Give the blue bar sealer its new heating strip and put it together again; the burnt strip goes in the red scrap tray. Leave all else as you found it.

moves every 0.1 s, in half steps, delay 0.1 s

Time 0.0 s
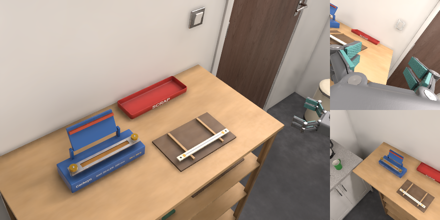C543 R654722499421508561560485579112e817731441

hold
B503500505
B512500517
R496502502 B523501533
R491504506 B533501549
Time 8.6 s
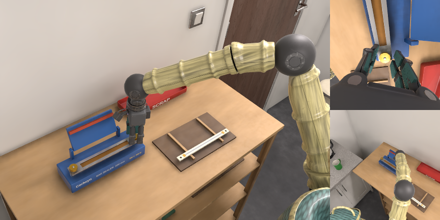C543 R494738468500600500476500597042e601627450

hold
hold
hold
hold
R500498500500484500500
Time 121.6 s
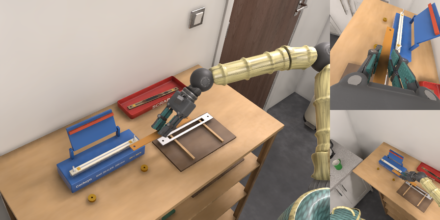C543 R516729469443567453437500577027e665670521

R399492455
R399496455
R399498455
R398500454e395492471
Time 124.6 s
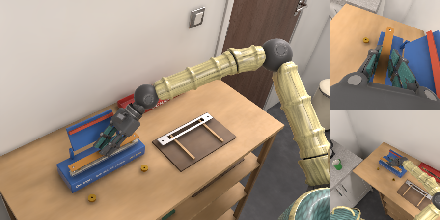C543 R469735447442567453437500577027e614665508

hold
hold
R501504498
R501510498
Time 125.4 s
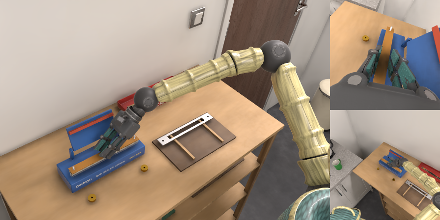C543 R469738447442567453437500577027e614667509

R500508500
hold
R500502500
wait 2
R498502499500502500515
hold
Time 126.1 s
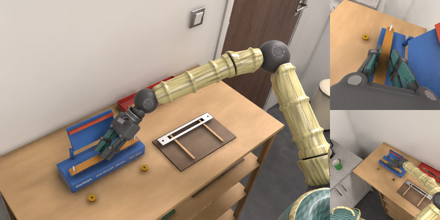C543 R469740448442567453437500577027e613667509

R498502499500500500500
hold
hold
hold
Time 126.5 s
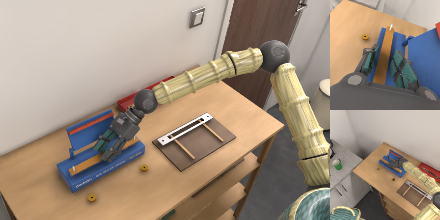C543 R469740448442567453437500578042e613667509

R501484498
R503468500
R506450502
R514442508e527484500
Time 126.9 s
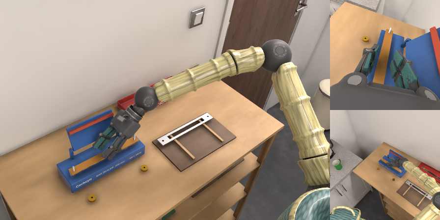C543 R470736448442567453437500578042e614666508

R535450523e547490514
R556466538500500500510e567498523
R577480550e585506532
R590494557e596516537
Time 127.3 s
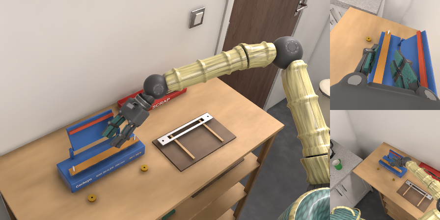C543 R478726454442566453437499578047e624663510

R592500561
R592506561498500499500
R591512558e600534532
R593520559e600544532
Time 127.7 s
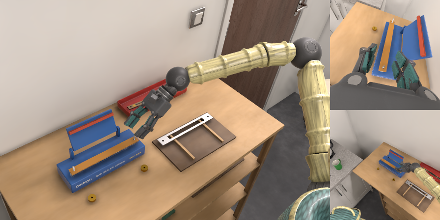C543 R498727467441566453437500578052e645667518

R593528559
R590534560
R587534557e595556522
R588536559
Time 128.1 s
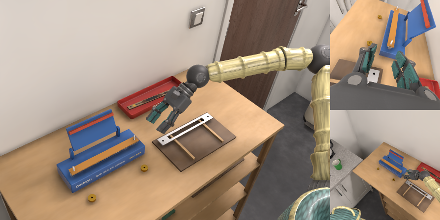C543 R517732480441566453437500578052e667676524

R590536560
R590536557
R583536552500500500500e588570504
R571536546e574572504
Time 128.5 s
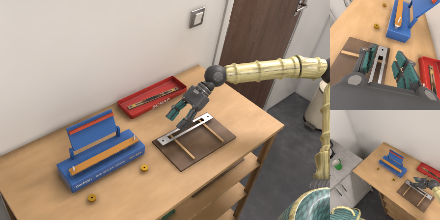C543 R536740492441566453437500578052e688689527

R550532533
R529526518
R510516507
R502508501
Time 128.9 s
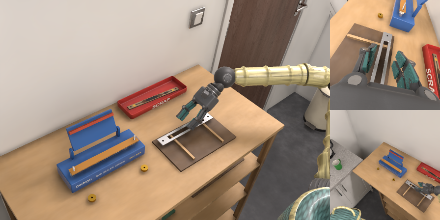C543 R546746499441565453437500578052e700701527

hold
hold
R500500497
hold
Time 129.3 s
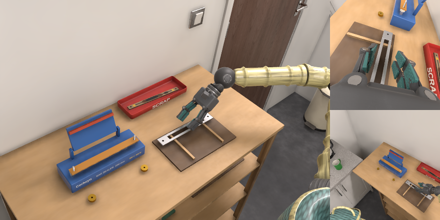C543 R546747499441566453437500578052e700702527

hold
hold
R497506498498498499500
R496512495
R498518496
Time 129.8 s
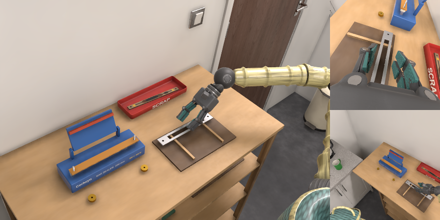C543 R546747499442566452437500578052e700702528

R500518497
R500516497
R500514497
R498508499
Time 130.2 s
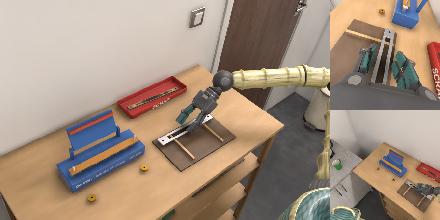C543 R546751498442565452437501577052e699702528

R500504500
hold
R501500498500500500474
hold
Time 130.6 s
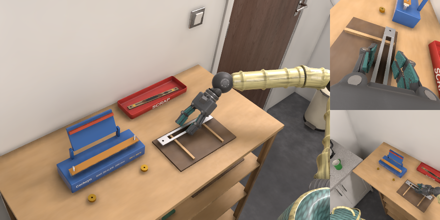C543 R546752498442565452437501577052e699702528

hold
hold
hold
hold
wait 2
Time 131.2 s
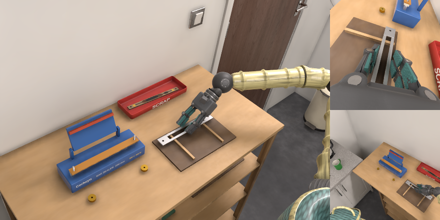C543 R546752498442565452437501577037e699702528

hold
hold
R497484498
R494466495
R484446488
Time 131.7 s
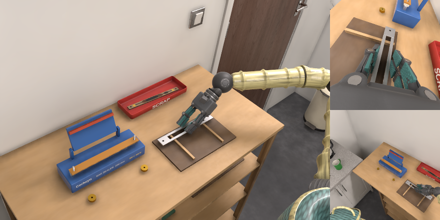C543 R545751498442565452437501577037e699702528

R469434478e472462497
R450428467e452448498
R437428457e437436494
R427438450e427432492
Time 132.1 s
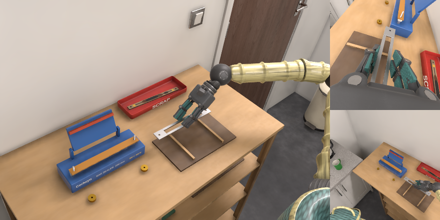C543 R539739494442566452436501577037e693694527

R421454446e418438490
R415472444e411444490
R407484441e403448487
R407492438e400454485
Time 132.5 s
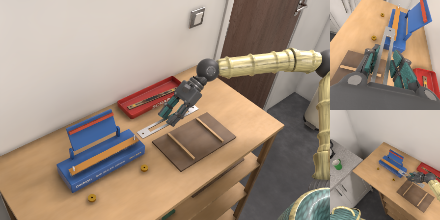C543 R523728483443566452436501577037e675679525

R407494438e397460483
R407496438e399464479
R407498438e397470475
R406498440e397474473
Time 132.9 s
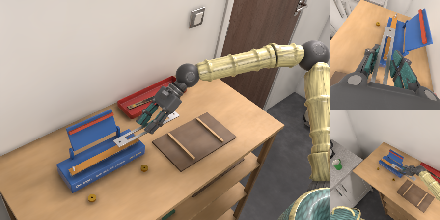C543 R503727470443566452436501577037e653670521

R405498437e396478470
R407502438
R409504442
R423510452
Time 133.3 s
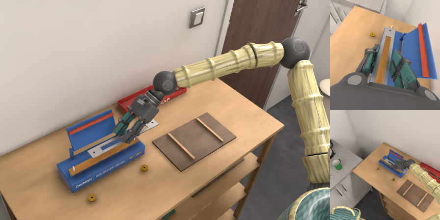C543 R482727456443566452436501577037e630665514

R442514464
R468518479e463512493
R486518492e483514503
R497512500e495508504
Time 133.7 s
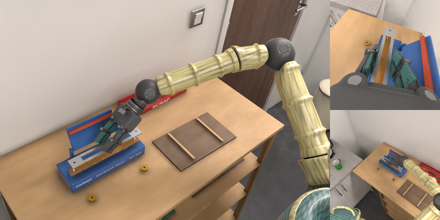C543 R470730447442566452437501577037e616664508

Re500504503
hold
R500502500
hold
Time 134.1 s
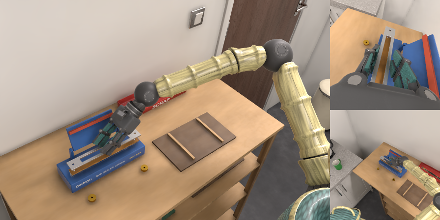C543 R469731447442566452437501577037e615665509

hold
hold
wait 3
R503498500
hold
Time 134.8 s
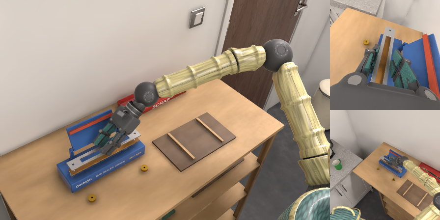C543 R469732447442566452437501577037e615666509

hold
hold
R498502499
hold
R500504500
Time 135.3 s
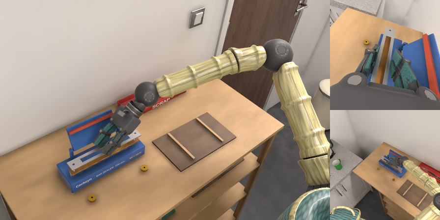C543 R469732447442566452437501577037e615665509

R500506500
R500508500
R500508497
R500506497
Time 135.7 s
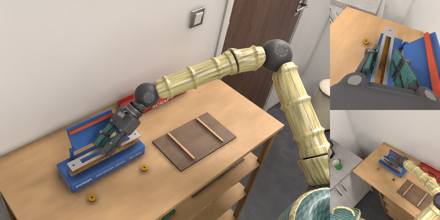C543 R469733448442566452437501577037e615666509

R500504500
R500502500
hold
hold
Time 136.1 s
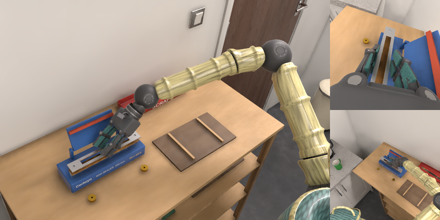C543 R469734447442566452437501577037e615666509

hold
hold
R500504500
R500508500
R500514500
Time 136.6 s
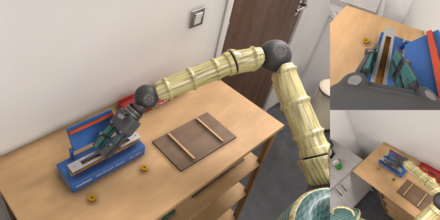C543 R469735447442566452437501577037e614666509

R500516500
R501514498
R500510500
R500506500
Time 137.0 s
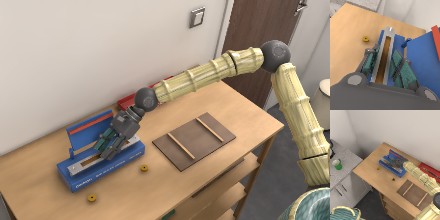C543 R469738447442566452437501577037e614667509

R500504500
hold
hold
R500502500500500500515
hold
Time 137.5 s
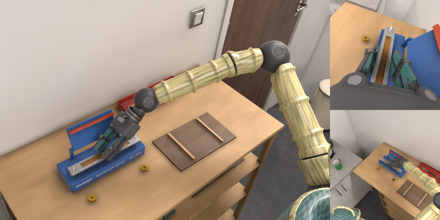C543 R469739447442566452437501577037e614668510

hold
hold
hold
hold
R501486498
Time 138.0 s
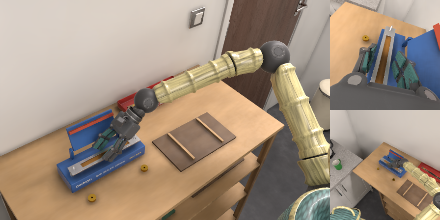C543 R469739448442566452437501577052e614668510

R501472498503496502500
R500458497513486507500
R498454499525476510500
R499454494542458518500e496494495
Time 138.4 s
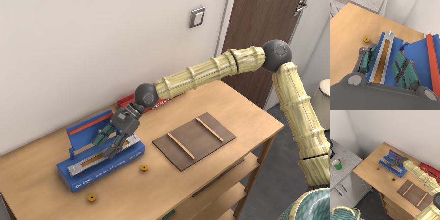C543 R469733447443567452431494573052e614666509

R498458489556444525494e488502496
R496466482561434529500
R493474473562430527500
R491486464559428525500
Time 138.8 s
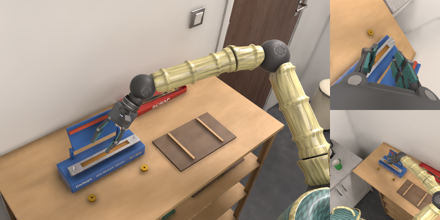C543 R469724445449575457414457528046e612666508

R492494460555428522500e459510485
R492502460554426521500e456516486
R492506457552422520500e453514483
R490508456553418519500e450516481
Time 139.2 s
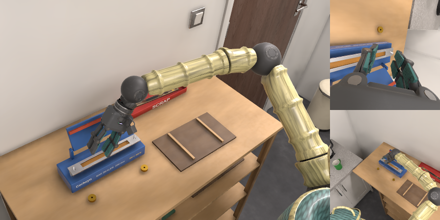C543 R467724436458583464426445460046e604667504

R490508456552416517500e449516478
R492514457550412516500e449518475
R492514457547412514500e448516473
R490514456543408512500e447518472
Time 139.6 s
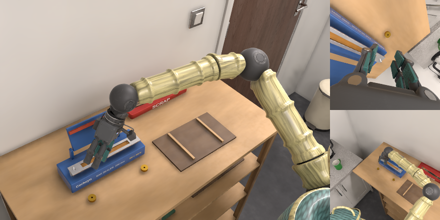C543 R465726427467590472476463410046e593671499

R492516457542406510500e448518470
R492522463539406508500e449522471
R493526468537406507500e451524472
R495532477534404505500e453530476
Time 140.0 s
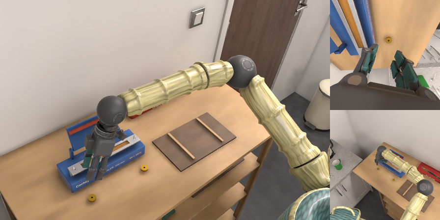C543 R464730419477595480544491411046e582675493

R497540483530404502500e457534481
R498542489527404500500e460532481
R500544490527402497500e461532479
R498546489525400496500e461538479
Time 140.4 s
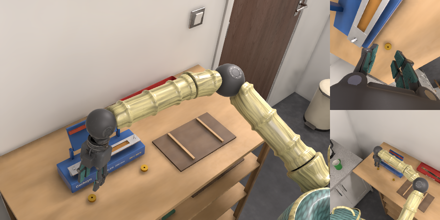C543 R463738416488599488592507462046e573682489

R497544490521402495500e462536480
R500544493516412492500e467532481
R501540496513424492500e471528482
R499534494509448494500e479524488
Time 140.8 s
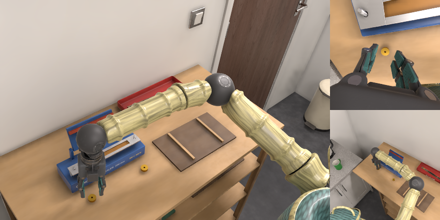C543 R463748414498600497595503530046e565689484

R500526497505470496500
R501516498
hold
R501500498
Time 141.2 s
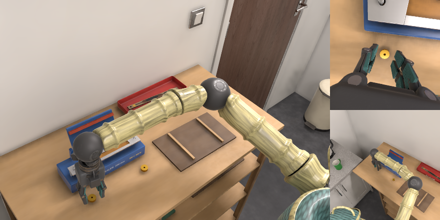C543 R463753413500600499587500549046e562693483

R501500498
hold
hold
R500500500
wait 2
R500506500
R500512500502498501500
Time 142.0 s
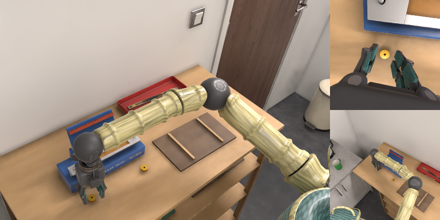C543 R463753413500600499588500548046e562693483

R500518500
R498518499
R498516499
R498514499
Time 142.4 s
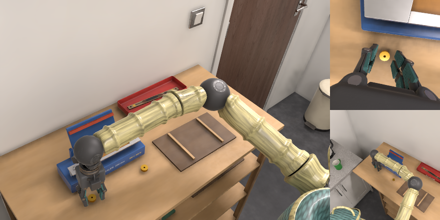C543 R463756413500600500587500549046e561694483

R500508500
hold
R500500500500500500470
hold
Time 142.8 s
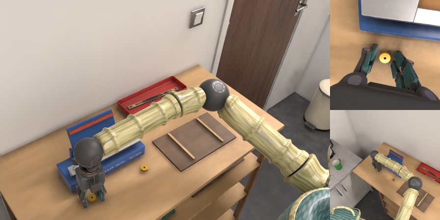C543 R463758413500600500587500549046e561695483

hold
hold
hold
hold
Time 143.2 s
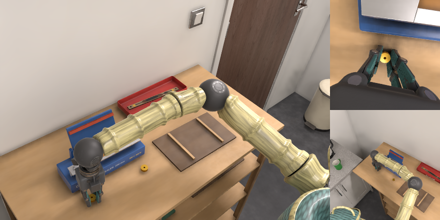C543 R463758413500600500587500549023e561695483

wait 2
R500488500500498500500
R499472502500494500500e503496500
R497450505500478500500e502490497
R491434509500462500500e500486493
R486420512500442500500e498482489
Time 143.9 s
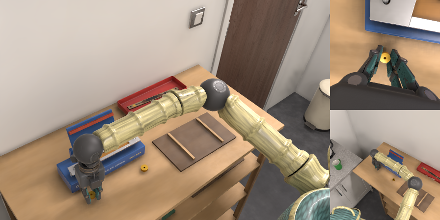C543 R462753414500600500583500555023e562694483

R481416516501428498500e496484485
R471424526503420500500e491488481
R463438535502418501500e487496481
R452458542500420500500e482506477
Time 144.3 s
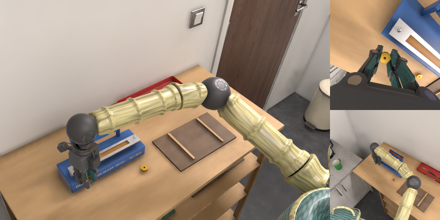C543 R458736418500600500546500589023e560690479

R449480547500428500500e478514476
R458498538502446501500e483514483
R471508526502464501500e487514488
R486510512502482501500
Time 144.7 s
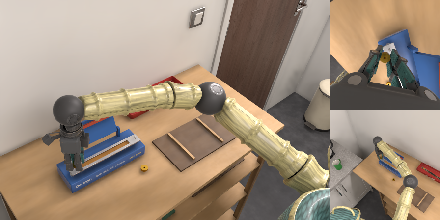C543 R448730427500600499497501600023e557693475

R495510504502494501500
R499506502
hold
R500500500
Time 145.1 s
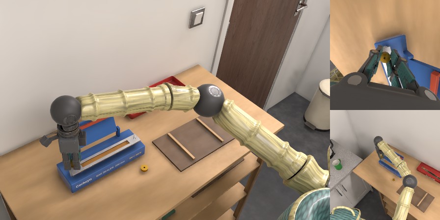C543 R446732428500600500488500599023e556694474

hold
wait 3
R500504500
R500506500500504500500
R498506499500512500500
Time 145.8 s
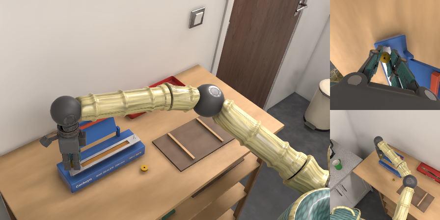C543 R446733428500600500489500599023e556694474

R498504499500522500500
R501506498500538500500e499500502
R500506500500550500500
R500506500500550500500
